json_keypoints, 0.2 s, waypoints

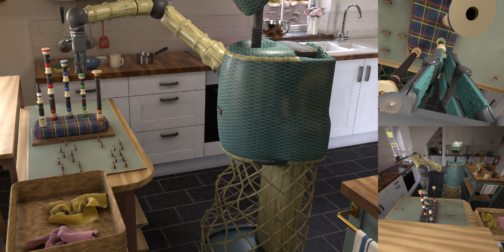R 774 -277 303, 1 0 -100, 11 -99 1, 7. Base. Camera 724 1599 741, -22 -91 -36, -97 23 1
{"arm": {"points": [773.4, -276.3, 423.0, 772.7, -263.3, 302.9, 775.6, -290.6, 303.1]}, "base": [0.0, 0.0, 0.000]}

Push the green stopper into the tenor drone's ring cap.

{"arm": {"points": [774.7, -278.1, 423.6, 773.8, -268.6, 303.5, 775.9, -288.5, 303.6]}, "base": [0.1, 0.0, 0.001]}
